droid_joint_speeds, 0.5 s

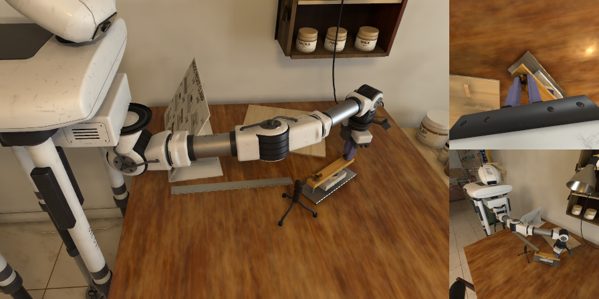R joints 10 98 -98 45 -79 90 29, 912 151 893, -1 1 -100, 10 -100 -1, 15. Torso joints 584. Base. Camera 444 -659 1616, 4 76 -65, 100 -5 0

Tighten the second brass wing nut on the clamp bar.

[-0.01, 0.05, -0.12, -0.01, 0.11, -0.04, 1.61, 1.00, 0.000, 0.000, 0.000, 0.000]
